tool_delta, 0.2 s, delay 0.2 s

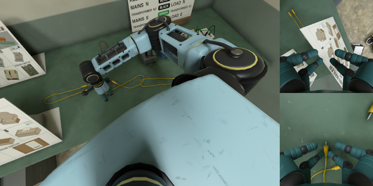R -198 575 236, -1 100 0, -61 -1 79, 33, tips 19 -24 109, 19 24 109, -19 10 130, -19 -12 130. L -515 264 40, 1 100 0, -13 0 -99, 32, tips 19 24 109, 19 -24 109, -19 -17 131, -19 17 131. Base. Head -40 68. Camera 592, 0 93 38, 100 0 0

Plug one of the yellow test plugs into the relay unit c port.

R500500500i500500500m500508499r500491500 L500500500500500500499t500500500i500500500m500500500 B500500500
